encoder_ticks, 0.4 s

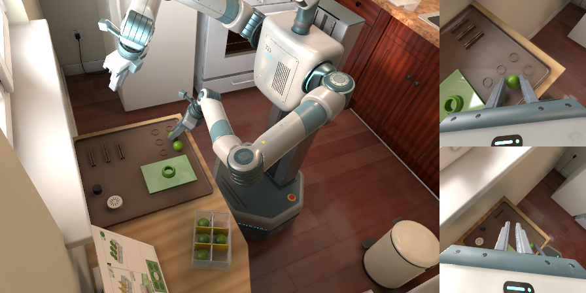R joints 121 10 -109 71 -79 102 117, 707 -121 364, 18 -39 -90, -90 -44 1, 17. L joints 79 13 -98 121 -134 75 67, 508 -115 38, 38 -35 -86, -72 -69 -4, 38. Torso joints 617. Base. Camera 945 699 1041, -43 -50 -75, -83 55 11
3428,2160,813,2851,1144,3209,3379,17,2949,2193,935,3424,525,2907,2809,38,617,0,0,2048

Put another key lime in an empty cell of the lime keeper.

3429,2160,813,2850,1144,3209,3379,17,2963,2195,944,3431,542,2911,2809,35,616,0,0,2048
